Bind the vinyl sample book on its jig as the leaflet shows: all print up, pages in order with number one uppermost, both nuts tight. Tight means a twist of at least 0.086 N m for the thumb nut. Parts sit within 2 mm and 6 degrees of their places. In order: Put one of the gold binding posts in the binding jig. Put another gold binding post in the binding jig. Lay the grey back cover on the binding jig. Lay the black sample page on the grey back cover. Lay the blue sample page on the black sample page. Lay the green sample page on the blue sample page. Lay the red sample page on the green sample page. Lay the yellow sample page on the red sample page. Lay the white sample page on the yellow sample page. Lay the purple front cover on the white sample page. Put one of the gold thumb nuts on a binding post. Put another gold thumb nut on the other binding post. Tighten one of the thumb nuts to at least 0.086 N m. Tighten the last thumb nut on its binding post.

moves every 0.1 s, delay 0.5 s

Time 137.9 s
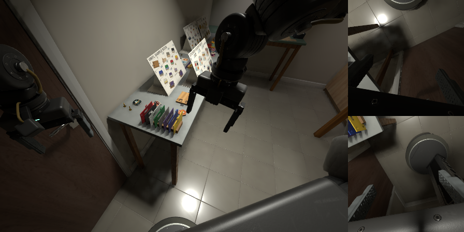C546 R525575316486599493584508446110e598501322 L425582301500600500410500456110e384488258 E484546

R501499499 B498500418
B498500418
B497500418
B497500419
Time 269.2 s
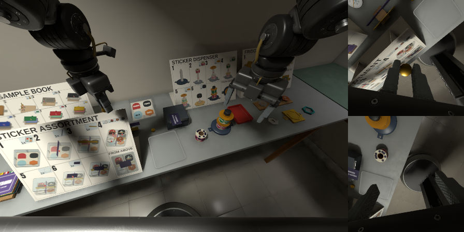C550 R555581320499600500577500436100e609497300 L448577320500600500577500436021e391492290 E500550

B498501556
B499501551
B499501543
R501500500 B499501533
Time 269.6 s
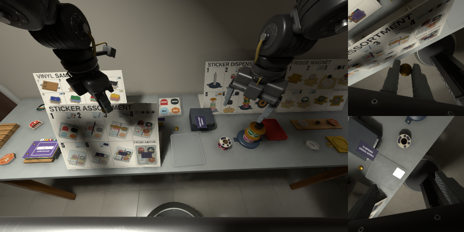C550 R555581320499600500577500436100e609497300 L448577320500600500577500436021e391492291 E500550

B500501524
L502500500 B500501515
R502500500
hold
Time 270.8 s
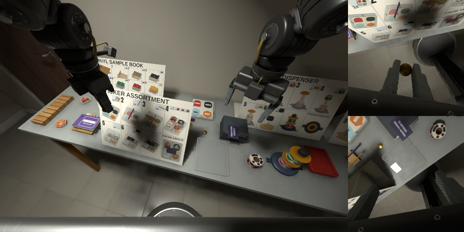C550 R555581320499600500577500436100e612497297 L448577320499600500577500436021e393492294 E500550

R490540521500544500500e486524526
R490544523500545500500e484527526
R490544523500544500500
R490545523501545500500
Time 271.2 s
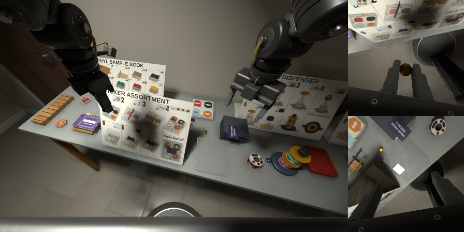C550 R555585323499600500560500420073e610501301 L448577320500600500577500436021e393492294 E500550

R490546523501546500500
R490545523501545500500
R490544523501544500500
R490544522501545500500e482537516
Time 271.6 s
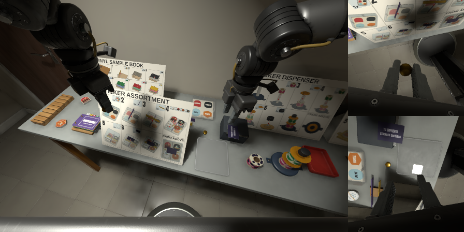C550 R551602332500600499498499400040e604513313 L448577320500600500577500436021e393492294 E500550

R492543518501545500500e484536513
R494540513501543500500e490533509
R497530506501536500500
R500519502500527500500
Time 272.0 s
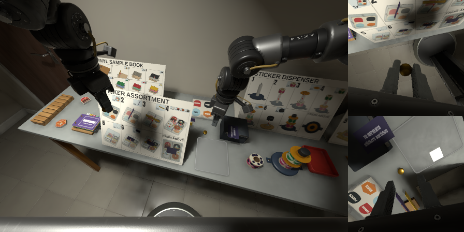C550 R546622342500600500435499424040e597529322 L448577320499600500577500436021e393492294 E500550

R500508500500514500500
R500502500501504500500
hold
R500500500500500500500
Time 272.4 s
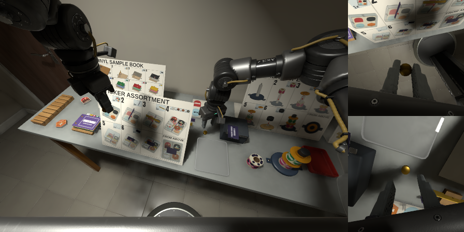C550 R543640349500600500402500480040e592544326 L448577320500600500577500436021e393492294 E500550

R500501500
R501506499
R501513499
R501519499
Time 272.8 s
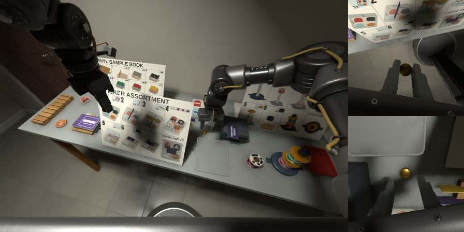C550 R543644349500600500400500498040e592546326 L448577320500600500577500436021e393492294 E500550

R500521499
R500518499
R501514500500500500460
R500507500
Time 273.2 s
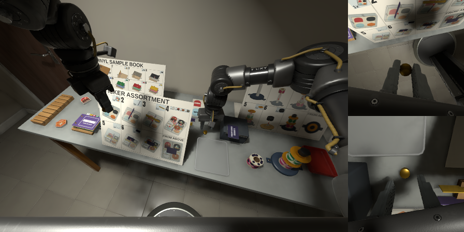C550 R543646349500600500400500498040e591548327 L448577320500600500577500436021e393492294 E500550

hold
hold
hold
hold
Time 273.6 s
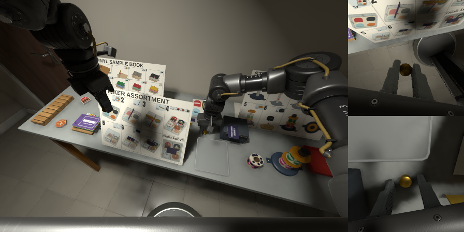C550 R543654349500600500400500498040e591554327 L448577320500600500577500436021e393492294 E500550

R501498500
R500492500
R500483499500498500500
R501470497500489500500
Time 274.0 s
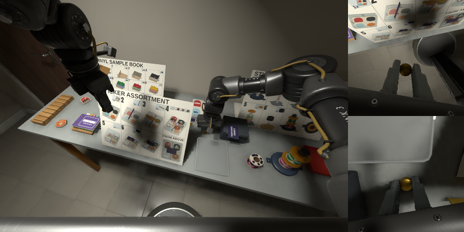C550 R543655349500600500400500498021e590554327 L448577320500600500577500436021e393492294 E500550

R503457494500479500500
R505451488500468500500e511457492
R508449482500459500500
R509450480499455499500
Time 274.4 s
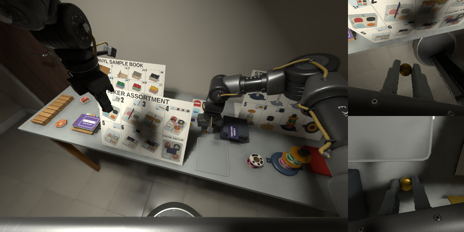C550 R543652348500600500400500497021e591552327 L448577320500600500577500436021e393492294 E500550

R509449479499455499500
R508450480499455500500
R509449480499454500500
R509450479499455500500e512460476
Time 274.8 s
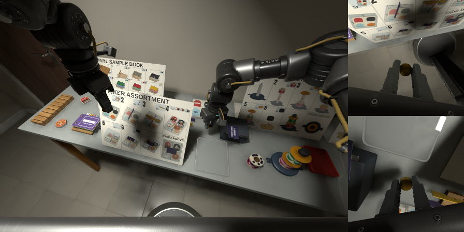C550 R545631344500600501411500454021e596535323 L448577320500600500577500436021e393492294 E500550

R509449479499455500500
R509449479499455499500
R509449479499454499500
R508452480499454500500e508462465
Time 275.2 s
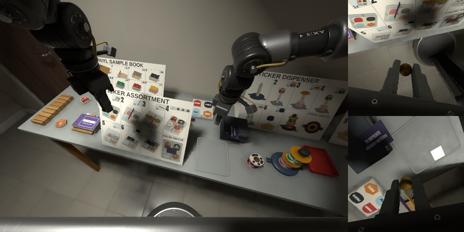C550 R549612336500600501453501412021e601521318 L448577320500600500577500436021e393492294 E500550

R507459483499457500500e504464465
R505476488500464500500e503480478
R503494493500472500500
R501502498499484500500
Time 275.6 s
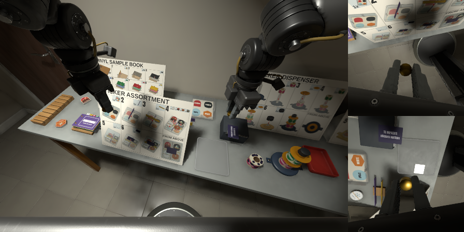C550 R553587326500600501528501404021e608502303 L448577320500600500577500436021e393492294 E500550

hold
hold
R500500499
hold
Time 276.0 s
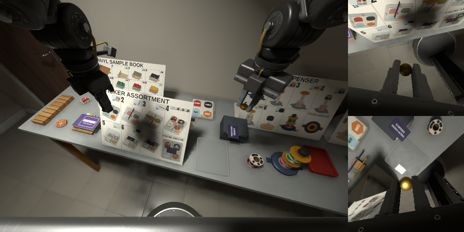C550 R555576321500600501571501430021e610492294 L448577320500600500577500436021e393492294 E500550

B500500504
B500500511
B501500519
B501500526
